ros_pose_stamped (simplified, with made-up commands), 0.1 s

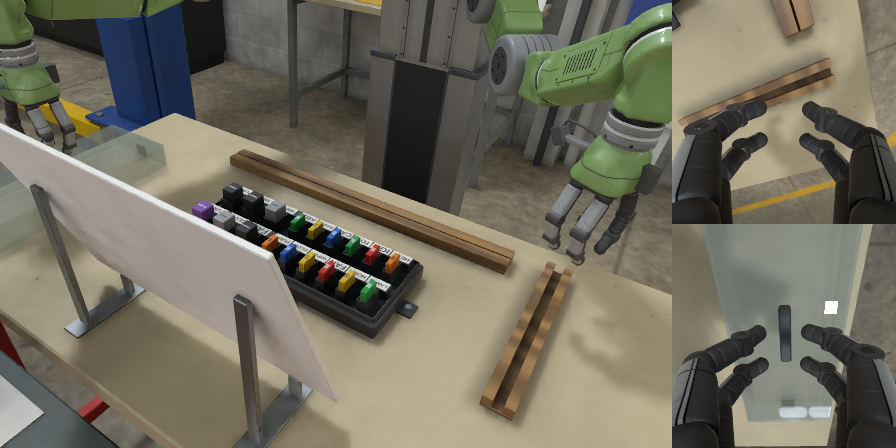R 643 -380 96, 0 1 -100, 0 -100 -1, 32, tips 18 -24 146, 18 24 146, -18 24 146, -18 -24 146. L 417 455 125, 4 -3 -100, -91 41 -5, 33, tips 18 25 147, 18 -25 147, -18 -25 146, -18 25 147. Base. Camera 1042 455 530, -69 -42 -59, -54 84 4
right_pose: {position: {x: 0.6433, y: -0.3803, z: 0.0963}, orientation: {x: -1.000, y: 0.002, z: 0.000, w: 0.004}}
right_gripper: {position: 0.0324}
right_thumb: {thumb_x: 0.0184, thumb_y: -0.0239, thumb_z: 0.1464}
right_index: {index_x: 0.0184, index_y: 0.0245, index_z: 0.1463}
right_middle: {middle_x: -0.0184, middle_y: 0.0245, middle_z: 0.1463}
right_ring: {ring_x: -0.0184, ring_y: -0.0244, ring_z: 0.1463}
left_pose: {position: {x: 0.4169, y: 0.4551, z: 0.1249}, orientation: {x: -0.543, y: 0.840, z: -0.025, w: 0.007}}
left_gripper: {position: 0.0331}
left_thumb: {thumb_x: 0.0182, thumb_y: 0.0245, thumb_z: 0.1465}
left_index: {index_x: 0.0184, index_y: -0.0245, index_z: 0.1467}
left_middle: {middle_x: -0.0184, middle_y: -0.0247, middle_z: 0.1463}
left_ring: {ring_x: -0.0184, ring_y: 0.0246, ring_z: 0.1468}
base: {forward: 0.0000, left: 0.0000, turn_left: 0.000}

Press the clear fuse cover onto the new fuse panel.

right_pose: {position: {x: 0.6433, y: -0.3806, z: 0.0962}, orientation: {x: -1.000, y: 0.002, z: 0.000, w: 0.004}}
right_gripper: {position: 0.0327}
right_thumb: {thumb_x: 0.0184, thumb_y: -0.0241, thumb_z: 0.1464}
right_index: {index_x: 0.0184, index_y: 0.0248, index_z: 0.1464}
right_middle: {middle_x: -0.0184, middle_y: 0.0248, middle_z: 0.1464}
right_ring: {ring_x: -0.0184, ring_y: -0.0247, ring_z: 0.1464}
left_pose: {position: {x: 0.4151, y: 0.4638, z: 0.1248}, orientation: {x: -0.553, y: 0.833, z: -0.022, w: 0.009}}
left_gripper: {position: 0.0328}
left_index: {index_x: 0.0184, index_y: -0.0242, index_z: 0.1467}
left_middle: {middle_x: -0.0184, middle_y: -0.0248, middle_z: 0.1463}
left_ring: {ring_x: -0.0184, ring_y: 0.0247, ring_z: 0.1467}
